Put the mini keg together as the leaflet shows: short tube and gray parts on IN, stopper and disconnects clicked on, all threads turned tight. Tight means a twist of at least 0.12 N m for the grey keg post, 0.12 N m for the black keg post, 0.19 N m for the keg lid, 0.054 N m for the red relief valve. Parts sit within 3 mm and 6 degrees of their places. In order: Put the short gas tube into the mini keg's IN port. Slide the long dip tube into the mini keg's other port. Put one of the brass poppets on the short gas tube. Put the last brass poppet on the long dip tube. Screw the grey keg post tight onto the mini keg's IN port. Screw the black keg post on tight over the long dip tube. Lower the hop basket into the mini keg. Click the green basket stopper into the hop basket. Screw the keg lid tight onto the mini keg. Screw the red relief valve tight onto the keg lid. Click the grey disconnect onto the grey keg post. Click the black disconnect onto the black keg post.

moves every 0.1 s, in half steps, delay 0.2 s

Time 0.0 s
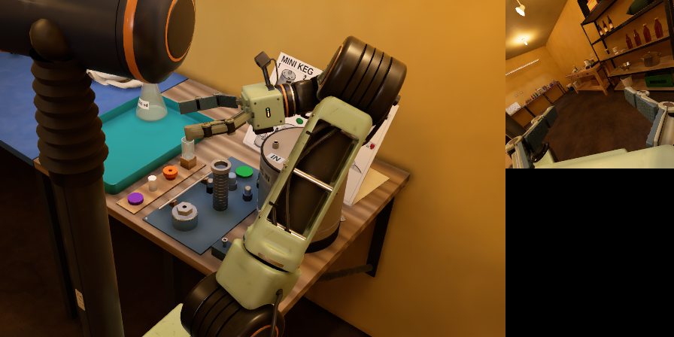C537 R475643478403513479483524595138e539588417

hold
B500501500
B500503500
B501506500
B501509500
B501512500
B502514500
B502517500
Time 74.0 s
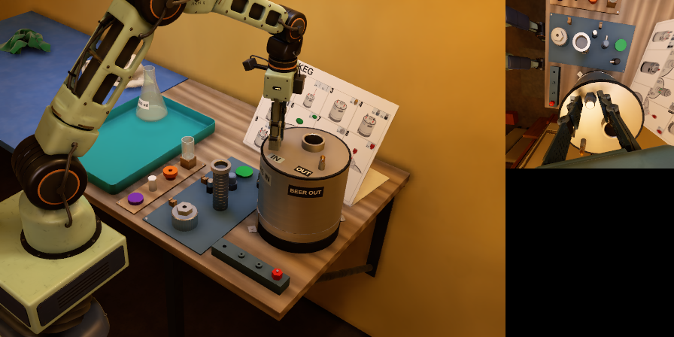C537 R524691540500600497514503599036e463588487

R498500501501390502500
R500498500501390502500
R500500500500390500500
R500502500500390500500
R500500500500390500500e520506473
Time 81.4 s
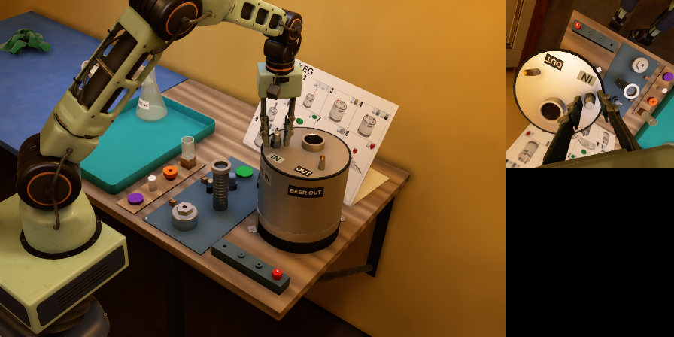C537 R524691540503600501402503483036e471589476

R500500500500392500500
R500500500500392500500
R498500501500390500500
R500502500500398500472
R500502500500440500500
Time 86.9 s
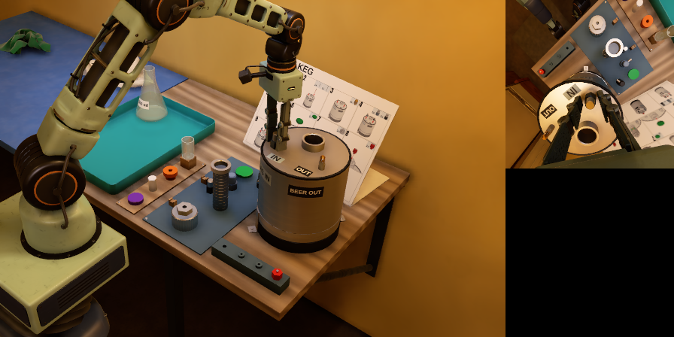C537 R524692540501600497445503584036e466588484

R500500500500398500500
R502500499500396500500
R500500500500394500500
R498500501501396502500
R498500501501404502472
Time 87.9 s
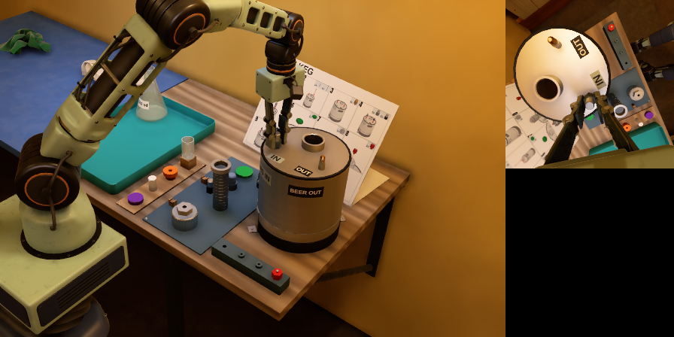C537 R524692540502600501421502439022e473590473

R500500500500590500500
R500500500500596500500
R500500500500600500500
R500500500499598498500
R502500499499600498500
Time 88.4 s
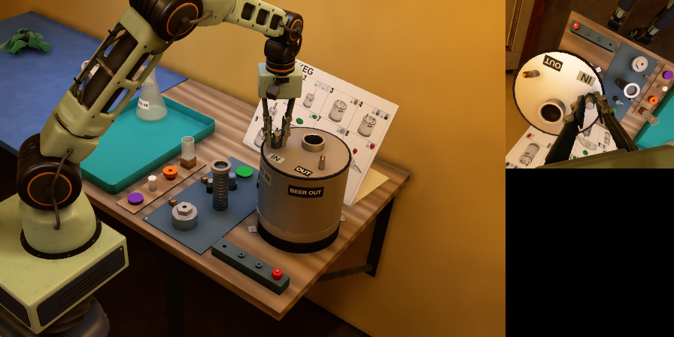C537 R523692540502600500400502505022e470589478

R502500499500598500500
R502500499500598500500e494502516
R502500499499600498500
R502500499499600498500
R503500496500598500500
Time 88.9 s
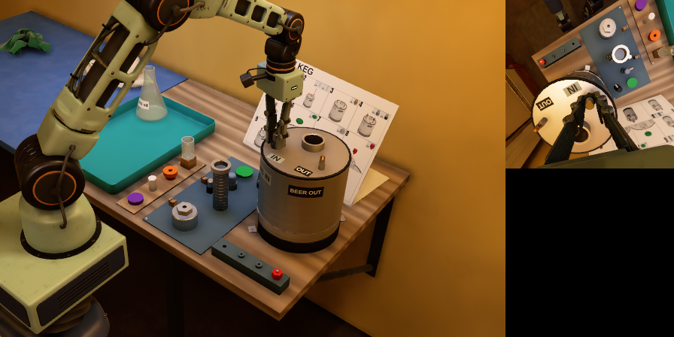C537 R523692540501600498445502583022e466588484

R503500496500598500500
R503500496497598499500
R503500496497598499500
R502500495497598499500
R502500495498600501500
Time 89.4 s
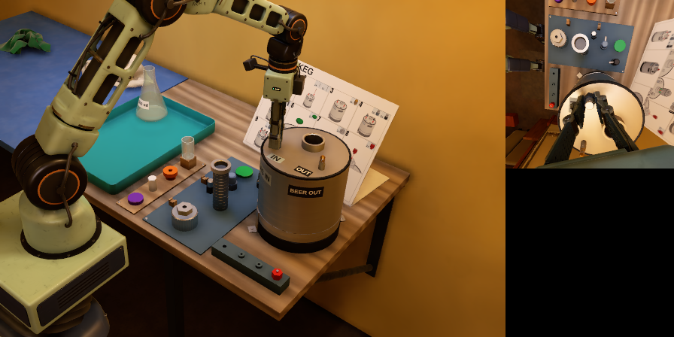C537 R523692540499600498535502594022e463588489

R502500495498600501500e494500510
R500500496497594499500
R500500496498574501500
R500500496498552501500
R500500496498542501500
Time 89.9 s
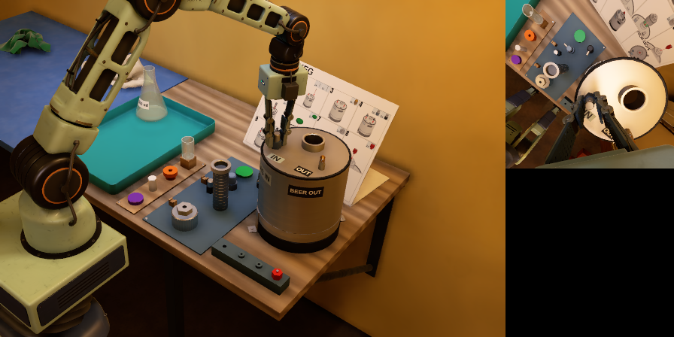C537 R523692541497600500596503528022e460588492

R500500496498536501500
R500500496498524501500
hold
hold
R500500496498500501522
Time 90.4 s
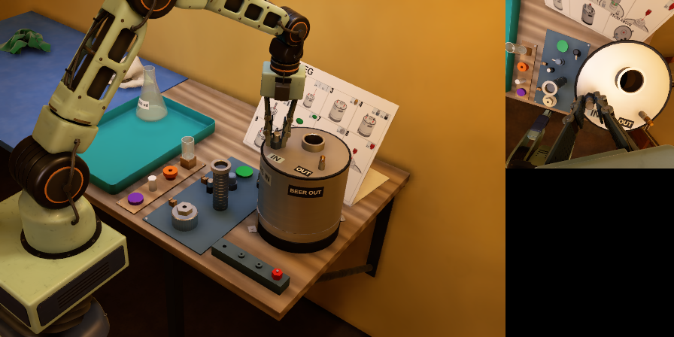C537 R524692541497600501600503491022e459588494

hold
hold
hold
R498500501
R498500501500500500500
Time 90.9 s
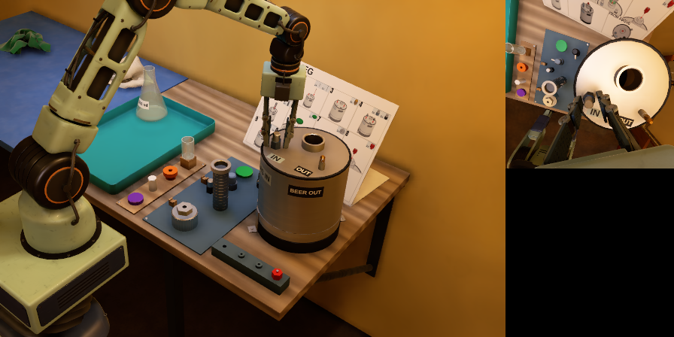C537 R524692540497600500600503491039e459588494

hold
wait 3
R500502500
hold
hold
hold
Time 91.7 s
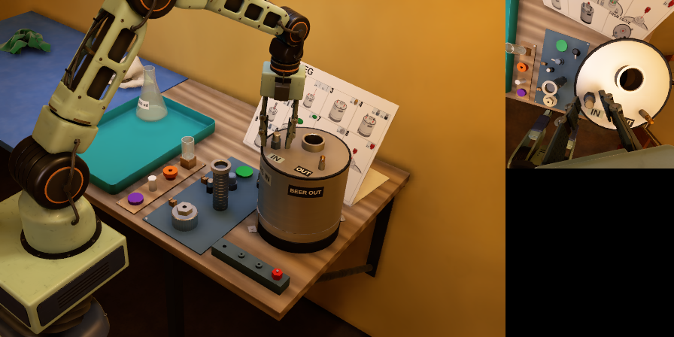C537 R523692540497600500600503491044e459588494

R500492500
R500482500
R497470504500496500500
R495462513500488500500
R492464530500470500500
R487472548502450499500
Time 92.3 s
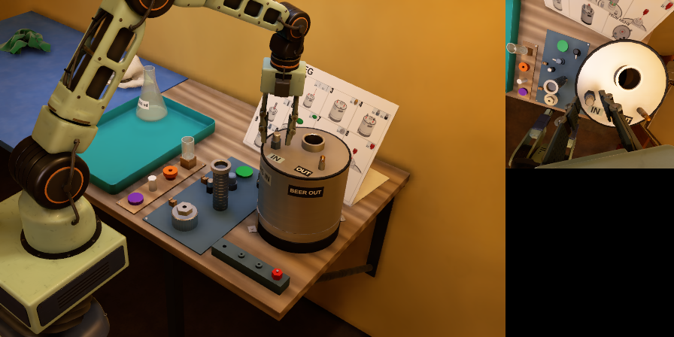C537 R523689540497600500600503492044e458587493

R481484567502432499500
R478494579502420499500
R477504582502414499500
R474508576501412502500
R470520563503412501500
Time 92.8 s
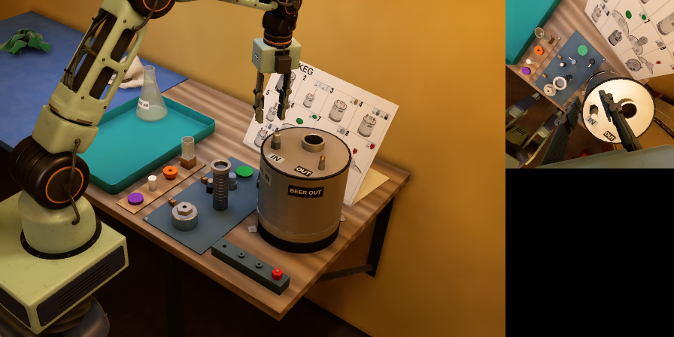C537 R519682555498600500590502543044e459590497

R468536544502414499500e512514507
R463554524502412499500
R460566508502412499500
R457572498503412501500
R456574496503412501500
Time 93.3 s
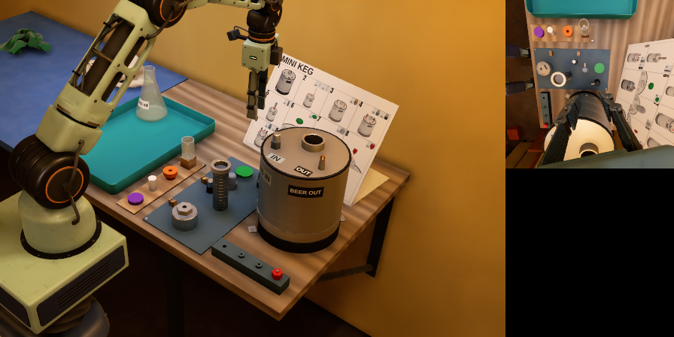C537 R511690570498600499528502596044e462595502

R455578495502412499500
R456576496502412499500
R456574496500412500500
R455576495500412500500
R456576496501412502500e526526503
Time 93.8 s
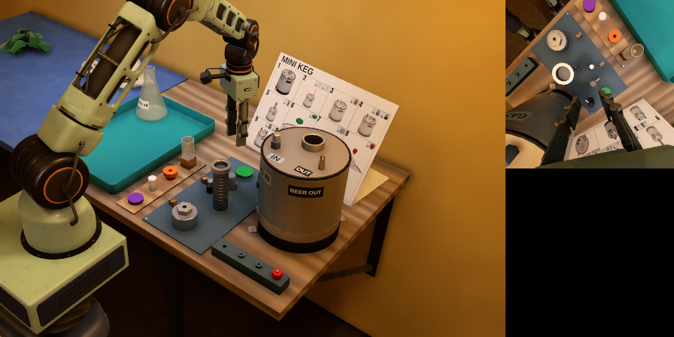C537 R498711569499600499447500585044e465597502

R456576496501412502500e529530506
R461568496502420499500e524528509
R465556497502434499500
R476540496500452500500
R488524499500472500500
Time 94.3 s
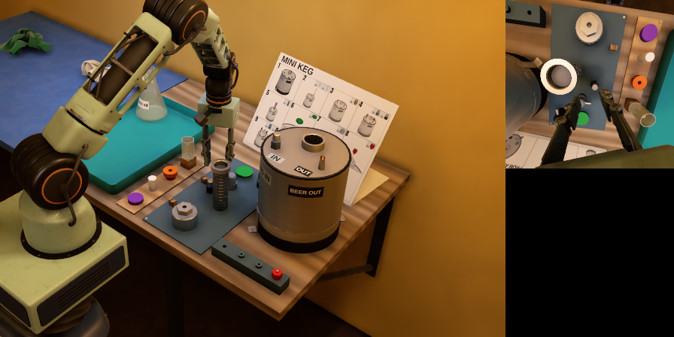C537 R487731568500600500402500519044e471604504

R494510501500488500500
hold
hold
R500500500
R500502500500500500492
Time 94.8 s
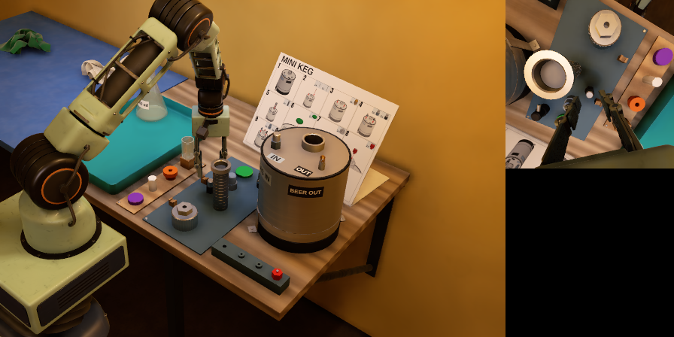C537 R483737568500600500400500494044e473607506

R500506500
R502512499500502500490
R502520499
R501530497
R502534499
R500532500
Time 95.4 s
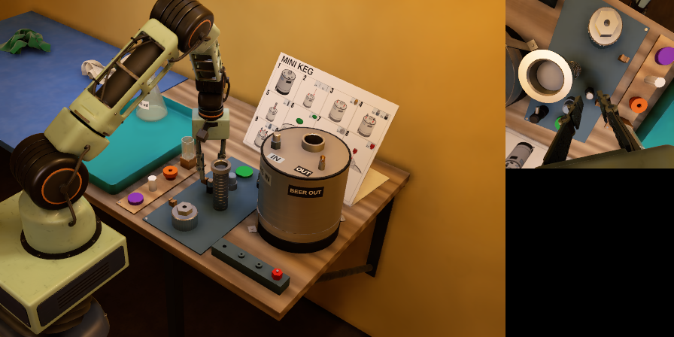C537 R483740567500600500400500495033e473608507

R500528500
R500524500
R500518500
R500510500
hold
